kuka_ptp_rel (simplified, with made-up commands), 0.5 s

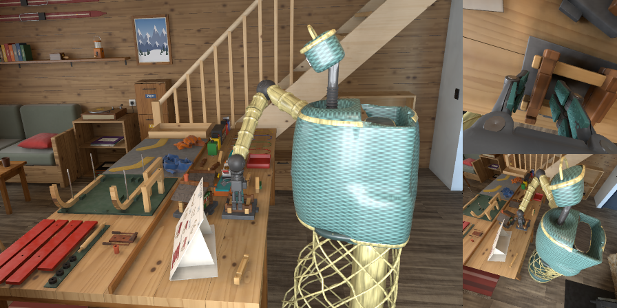R joints 114 46 35 132 76 52 -105, 510 -217 68, 0 -1 -100, 15 -99 1, 51. Torso joints 712. Base. Camera -13 1488 951, 29 -90 -32, -96 -29 -4

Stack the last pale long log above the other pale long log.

PTP_REL {A1 4.56, A2 -1.29, A3 3.14, A4 3.14, A5 5.96, A6 2.71, A7 6.12}
